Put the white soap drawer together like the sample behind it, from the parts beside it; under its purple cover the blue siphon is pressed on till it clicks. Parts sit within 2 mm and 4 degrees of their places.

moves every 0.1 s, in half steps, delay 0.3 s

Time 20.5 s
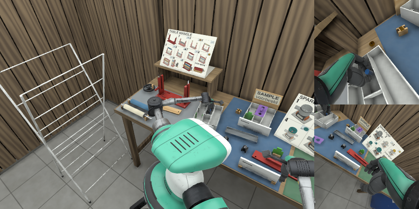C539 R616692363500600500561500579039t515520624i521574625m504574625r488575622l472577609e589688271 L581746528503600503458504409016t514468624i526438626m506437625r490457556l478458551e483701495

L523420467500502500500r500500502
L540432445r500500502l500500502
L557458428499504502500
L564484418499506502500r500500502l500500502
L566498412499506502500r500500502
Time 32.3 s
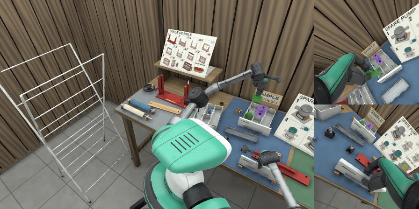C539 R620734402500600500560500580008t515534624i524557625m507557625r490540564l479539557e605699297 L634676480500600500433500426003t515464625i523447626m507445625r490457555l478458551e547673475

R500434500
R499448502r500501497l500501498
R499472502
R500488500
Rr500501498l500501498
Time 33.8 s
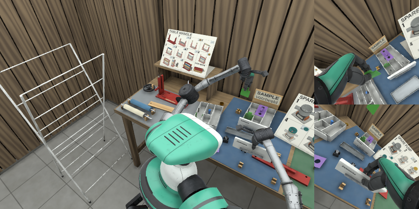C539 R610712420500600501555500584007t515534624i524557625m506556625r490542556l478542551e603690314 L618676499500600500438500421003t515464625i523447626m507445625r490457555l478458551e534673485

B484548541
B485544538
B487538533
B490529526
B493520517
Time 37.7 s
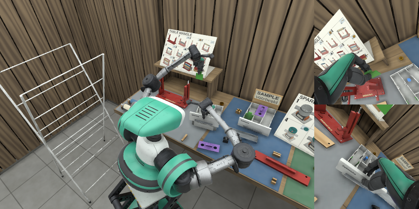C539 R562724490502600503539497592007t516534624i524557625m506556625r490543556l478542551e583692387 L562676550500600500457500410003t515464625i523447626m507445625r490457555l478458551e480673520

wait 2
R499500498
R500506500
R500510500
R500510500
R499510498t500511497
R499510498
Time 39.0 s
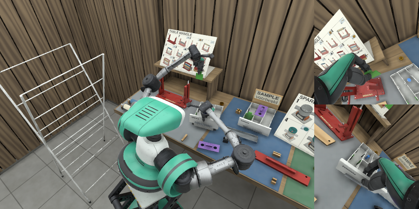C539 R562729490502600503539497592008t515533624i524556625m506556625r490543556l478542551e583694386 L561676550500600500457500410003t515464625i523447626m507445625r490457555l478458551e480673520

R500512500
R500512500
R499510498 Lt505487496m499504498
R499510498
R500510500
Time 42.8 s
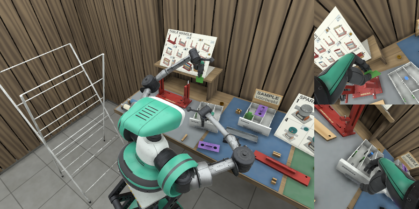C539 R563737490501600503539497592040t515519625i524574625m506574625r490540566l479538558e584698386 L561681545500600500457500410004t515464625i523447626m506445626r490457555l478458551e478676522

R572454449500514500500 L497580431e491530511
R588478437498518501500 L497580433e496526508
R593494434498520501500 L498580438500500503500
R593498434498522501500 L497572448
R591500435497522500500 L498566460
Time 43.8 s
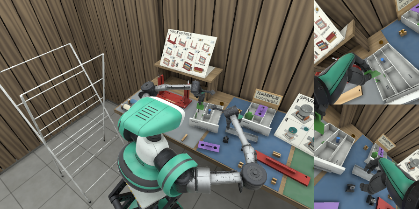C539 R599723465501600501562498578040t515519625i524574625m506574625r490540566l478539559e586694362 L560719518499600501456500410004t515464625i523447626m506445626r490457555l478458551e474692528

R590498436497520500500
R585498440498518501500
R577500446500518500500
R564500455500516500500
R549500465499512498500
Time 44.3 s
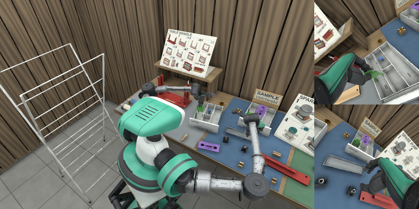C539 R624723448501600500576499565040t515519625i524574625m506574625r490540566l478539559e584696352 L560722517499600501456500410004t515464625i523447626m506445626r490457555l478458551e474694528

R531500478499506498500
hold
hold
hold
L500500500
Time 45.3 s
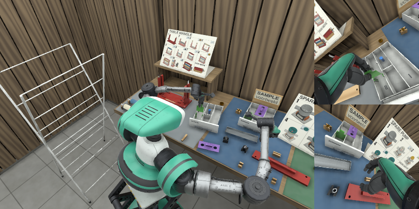C539 R638723439501600500582499557040t515519625i524574625m506574625r490540566l478539559e583696349 L560723517500600502460502408004t515464625i523447626m506445626r490457555l478458551e474694528

hold
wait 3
L500500500t503489497m500505498
L499506498501498502500
L499510498
L500512500
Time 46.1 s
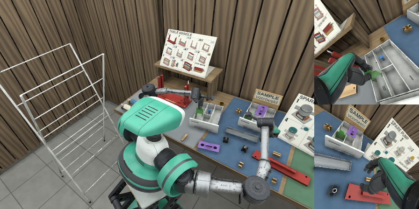C539 R638723439501600500582499557040t515519625i524574625m506574625r490540566l478539559e583696349 L560727518502600503464504407004t515464625i523447626m506445626r490457555l478458551e474696528

L500510500
L500510500
L500510500
L500512500e498498501
Re500492500 L498510501
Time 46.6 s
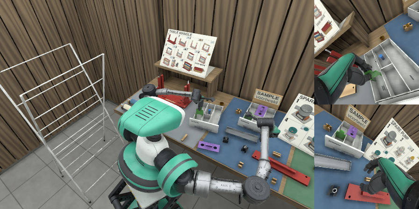C539 R638723439501600500582499557040t515519625i524574625m506574625r490540566l478539559e583696349 L560730517501600504465504406004t515465625i523447625m506445625r490457555l478458551e474697528

L498510501
L499510498
R499500498 L499512498
L500510500
L500510500
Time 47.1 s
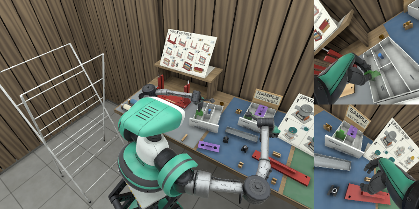C539 R638723439501600500582499557040t515519625i524574625m506574625r490540566l478539559e583695349 L560733518501600504465504406004t515465625i523447625m506445626r490457555l478458551e474698528

L500512500
L499512498
L499510498
L500510500
L500510500
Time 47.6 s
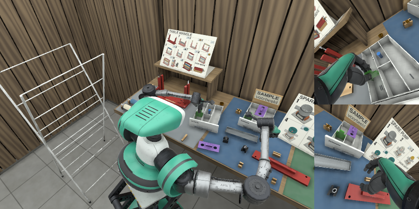C539 R638723439501600500582499557040t515519625i524574625m506574625r490540566l478539559e583695348 L560736518501600504465504406004t515465625i523447625m506445626r490457555l478458551e474699528

L498512501
L500512500
L500510500
L500506500
hold
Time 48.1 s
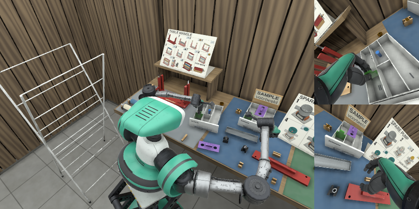C539 R638723439501600500582499557040t515519625i524574625m506574625r490540566l478539559e583695348 L560739517501600504465504406004t515465625i523447625m506445625r490457555l478458551e474700528

L500498500
hold
L500500500
hold
hold
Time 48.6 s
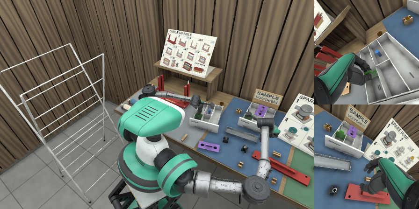C539 R638723439501600500582499557040t515519625i524574625m506574625r490540566l478539559e583695348 L560740517501600504465504406004t515465625i523447625m506446625r490457555l478458551e474701528

hold
Lt501494498i499504498m500502499
Lt500501500i500501500m500501500
Li500499500m500499500
Lt500501500i500498500m500498500
Lt500501500i500497500m500497500
Lt500503500i500497500m500497500
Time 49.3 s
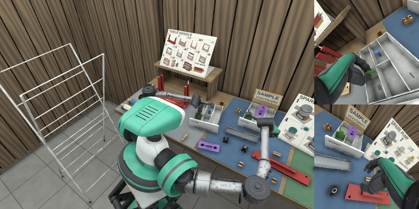C539 R638723439501600500582499557040t515519625i524574625m506574625r490540566l478539559e583695348 L560740518501600504465504406006t514467625i524447626m507445626r490457555l478458551e474701528

Lt501507500i500490500m500491500r500502504l501502502
Lt501511500i500486500m500487500l500501503
Lt501512500i500484500m500486500r500502507l500502506
Lt500507500l500501504
Lr500500504
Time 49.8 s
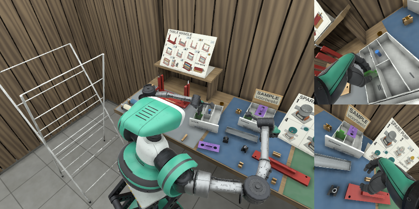C539 R638723439501600500582499557040t515519625i524574625m506574625r490540566l478539559e583695348 L560740518501600504465504406019t515472625i523439626m507438626r490458558l478459552e474701528

Lr500500502l501500502
Lr500500502
Lr500500502
Ll500500502
hold
L499490498
L499474498
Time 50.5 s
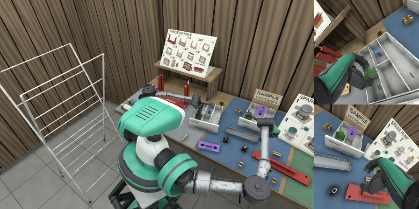C539 R638723439501600500582499557040t515519625i524574625m506574625r490540566l478539559e583695348 L560740518501600504465504406040t515481625i523426626m507426626r490459566l479461559e474701528

L501452487
L501436470
L504438443e531460485
L506458415e538440478
L506476398498500501500e547434469
L506490391e551430459
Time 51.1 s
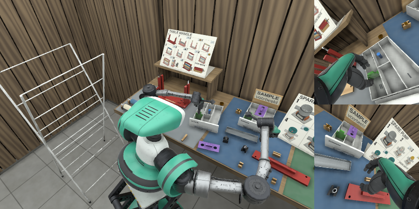C539 R638723439501600500582499557040t515519625i524574625m506574625r490540566l478539559e583695348 L560731515501600504465504406040t515481625i523426626m507426626r490459566l478461560e476698528

L506500391497500502500e550430452
Re499494498 L506498391e548426444
L506500391e547430435
L506500391497500502500e544430424
L507504392e543444423
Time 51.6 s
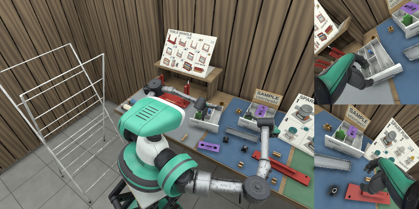C539 R638723439501600500582499557040t515519625i524574625m506574625r490540566l478539559e583695348 L562725489501600503465503406040t515481625i523426626m507426626r490459566l478461560e488681519

L506512395e548474429
L503526412497500500500e545500443
L504542436
L503550463
L503544483
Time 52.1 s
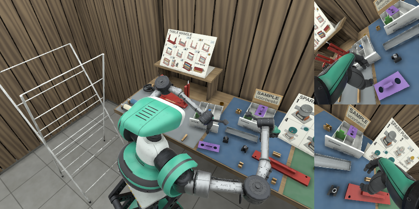C539 R638723439501600500582499557040t515519625i524574625m506574625r490540566l478539559e583695348 L564726460500600502465501406040t515481625i523426626m507426626r490459566l478461560e500666499

L498532494
hold
hold
hold
hold
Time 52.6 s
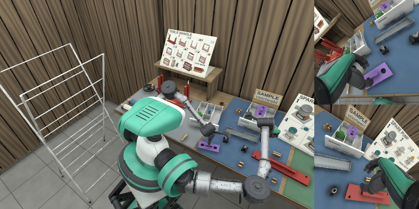C539 R638723439501600500582499557040t515519625i524574625m506574625r490540566l478539559e583695348 L565737450500600500465500406040t515481625i523426626m507426626r490459566l478461560e507671493

L500500500
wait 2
L500514503t500493500i500506500m500506500
L499528506500498500500
L499542508i500506500m500506500
L499546506t500495499m500503499l500500499
L500540503t500499500m500501500
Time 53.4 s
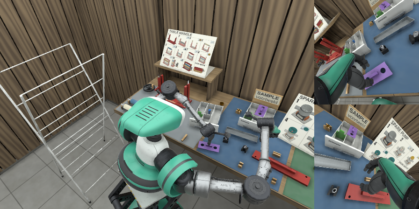C539 R638723439501600500582499557040t515519625i524574625m506574625r490540566l478539559e583695348 L565739450500600500465500406037t515479625i523427626m507427626r490459566l478461560e508671494

L498528501
L498514501t500501500l501500500
hold
hold
hold
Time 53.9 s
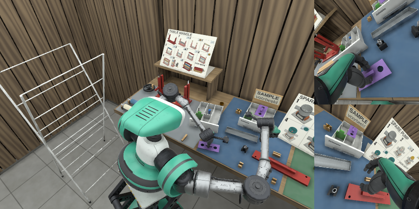C539 R638723439501600500582499557040t515519625i524574625m506574625r490540566l478539559e583695348 L565749452500600500465500406025t515473625i523433626m507433625r490459566l478461559e510676494

hold
Lt500495500i500506500m500506500
hold
Lt500495500i500506500m500506500
Lt500495500i500506500m500506500
Lt500495500i500506500m500506500
Lt500495500i500506500m500506500
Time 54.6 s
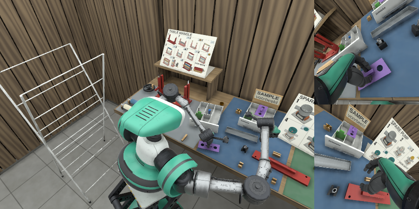C539 R638723439501600500582499557040t515519625i524574625m506574625r490540566l478539559e583695348 L565749452500600500465500406017t515470625i524438626m507438626r490459566l479461559e510676494

Lt500497499i500502499m500502499
Lt500492497i499503498m499503497r500500499l500500499
Lt501487496i499505498m499505497r500500497l500500497
Lt501487496i499506498m499506497
Li499507498r500500497l501500497
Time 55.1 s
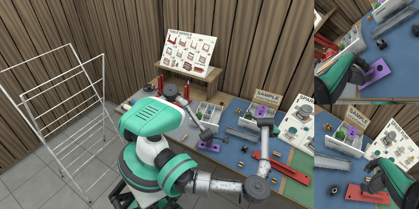C539 R638723439501600500582499557040t515519625i524574625m506574625r490540566l478539559e583695348 L565749452500600500465500406009t515467625i524443626m507443626r490459566l479461559e510676494

Lm500507497r500500497
Ll500499498
Lr500500497l500500498
hold
Lt501487496r500499497l500499498
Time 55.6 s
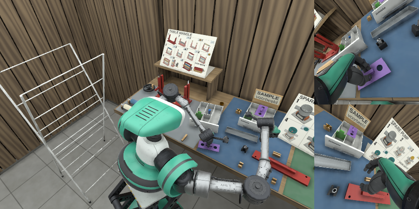C539 R638723439501600500582499557040t515519625i524574625m506574625r490540566l478539559e583695348 L565749452500600500465500406008t515466624i524443626m507443625r490460561l479460555e510676494

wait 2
L500490500m499506498r499499498l500499499e496488498
L500474500
L499448498
L500424500
L503410510
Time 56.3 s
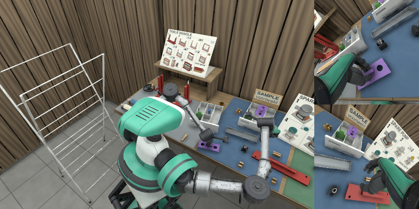C539 R638723439501600500582499557040t515519625i524574625m506574625r490540566l478539559e583695348 L565748452500600500465500406008t515466624i524444626m506443626r490458557l478458552e509676494

L506408525500504500500e467462516
L509424540500514500500e461468528
L510450549500528500500
L511474554500536500500
L511490556500540500500
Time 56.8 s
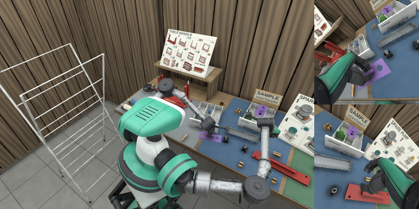C539 R638723439501600500582499557040t515519625i524574625m506574625r490540566l478539559e583695348 L565728455500600500463500407008t515466624i524444626m506443626r490458556l478458551e504668496

L513496557500540500500
L513498557500538500500
L512498558500538500500
L512498558500540500500e450518543
L512498558500540500500
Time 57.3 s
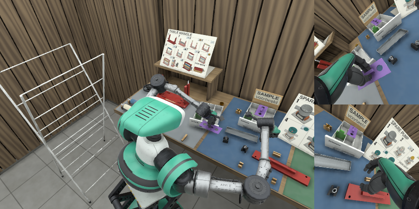C539 R638723439501600500582499557040t515519625i524574625m506574625r490540566l478539559e583695348 L569723470500600500435500424008t515466624i524444626m506443626r490458556l478458551e492668509

L512498558502538499500
L513498560500538497500
L514498558499540498500
L512500558500540500500
L512498558500538500500
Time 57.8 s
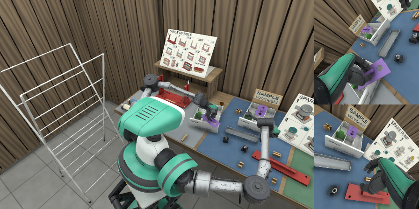C539 R638723439501600500582499557040t515519625i524574625m506574625r490540566l478539559e583695348 L572723485500600501412500452008t515466624i524444626m506443626r490458556l478458551e480673520

L512498558499538498500
L513498557499538498500e484518512
L514498558502540499500
L513498560502540499500
L512500558500540500500
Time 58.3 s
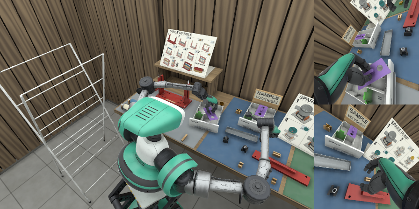C539 R638723439501600500582499557040t515519625i524574625m506574625r490540566l478539559e583695348 L575723501500600500401500486008t515466624i524444626m506443626r490458556l478458551e472681526

L512500558500538500500
L513502557502538499500
L513504557502538499500
L513510552502532499500
L512518548500524500500
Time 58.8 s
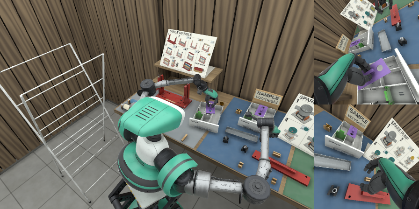C539 R638723439501600500582499557040t515519625i524574625m506574625r490540566l478539559e583695348 L579723516500600500402500522008t515466624i524444626m506443626r490458556l478458551e473687527

L508526539500516500500
L505534524
L501528512
Lt502487496i498507497m500506497r500499499
L500502500
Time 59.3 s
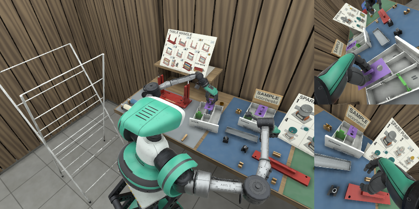C539 R638723439501600500582499557040t515519625i524574625m506574625r490540566l478539559e583695348 L581727528500600499410500543008t515466624i524444626m506443626r490458556l478458551e480692525

hold
hold
hold
L500510497505500497500e491496504
L501522494508500494500
L499528496
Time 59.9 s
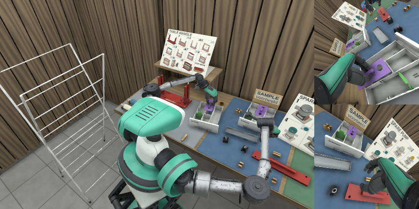C539 R638723439501600500582499557040t515519625i524574625m506574625r490540566l478539559e583695348 L582731529500600500410500543007t515466624i523444625m507444626r490457556l478458551e481694525

L500524497
L500516500
hold
hold
hold
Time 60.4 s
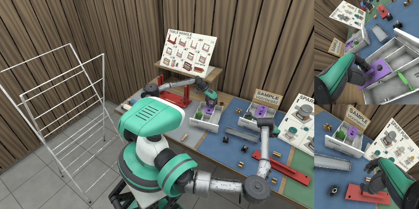C539 R638723439501600500582499557040t515519625i524574625m506574625r490540566l478539559e583695348 L582735529502600503410501543007t515466624i523444625m507444626r490457556l478458551e479695526

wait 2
L500504500502502499500
L500508500
L499510498
L499508498498500501500
L499510498495500503500
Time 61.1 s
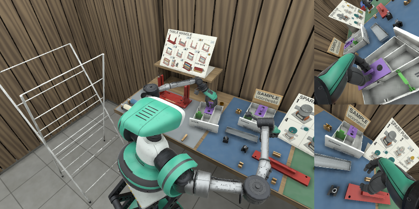C539 R638723439501600500582499557040t515519625i524574625m506574625r490540566l478539559e583695348 L582737529503600504410501544007t515466624i523444625m507444626r490457556l478458551e479696526

L500510500494500502500
L500508500496500501500
L500500500502500499500
hold
L500500500
